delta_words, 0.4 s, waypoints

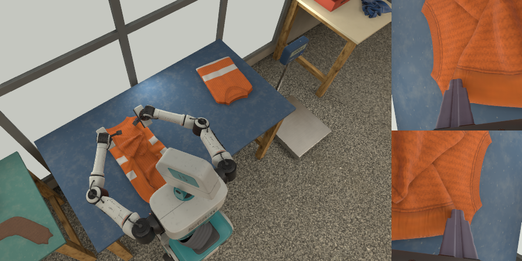R -333 1648 989, -43 86 27, -53 -49 69, 0. L -488 1648 869, -15 86 48, 54 48 -69, 0. Base. Camera 1684, 2 87 49, 100 -3 0

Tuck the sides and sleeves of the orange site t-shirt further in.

R down 8 open 1 L down 9 open 1 B500500500
